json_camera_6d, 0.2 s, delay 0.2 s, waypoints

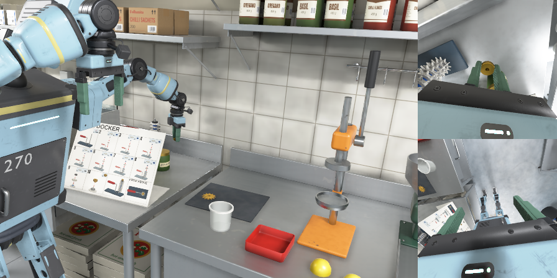R -258 -83 885, -5 95 30, -43 25 -87, 110. L -167 -3 1870, -5 95 31, 48 29 -82, 27. Base. Camera 684, 5 -95 -29
{"right": {"position": [-0.258, -0.083, 0.885], "rotation": [0.900, 0.167, -0.401, -0.433, 0.249, -0.867], "gripper": 0.110}, "left": {"position": [-0.167, -0.003, 1.870], "rotation": [0.874, -0.107, 0.473, 0.482, 0.295, -0.825], "gripper": 0.027}, "base": [0.000, 0.000, 0.000]}

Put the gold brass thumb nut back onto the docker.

{"right": {"position": [-0.258, -0.083, 0.885], "rotation": [0.900, 0.168, -0.401, -0.433, 0.247, -0.867], "gripper": 0.110}, "left": {"position": [-0.189, -0.050, 1.873], "rotation": [0.836, -0.123, 0.535, 0.546, 0.284, -0.788], "gripper": 0.000}, "base": [0.000, 0.000, 0.000]}
